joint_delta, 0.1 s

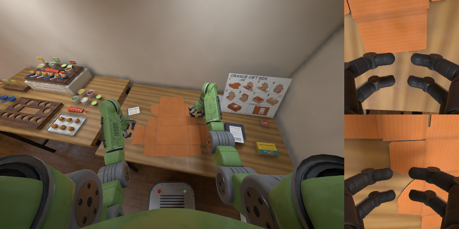R joints 2 18 38 44 145 125 45, 601 -177 923, 0 16 -99, -1 99 16, 20, tips 18 -19 130, 18 17 130, -18 18 130, -18 -17 131. L joints 16 -20 66 64 129 143 101, 456 281 941, 0 -8 -100, -99 15 -1, 20, tips 18 19 130, 18 -17 130, -18 -17 130, -18 17 130. Torso joints 790. Base. Head 0 54. Camera 107 0 1626, 58 0 -81, 0 -100 0

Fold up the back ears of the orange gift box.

R500500500500500500500501t500500500i500501500m500501500r500499500 L482533487472520480441501t500500500i500500500m500500500r500500500 B500500500
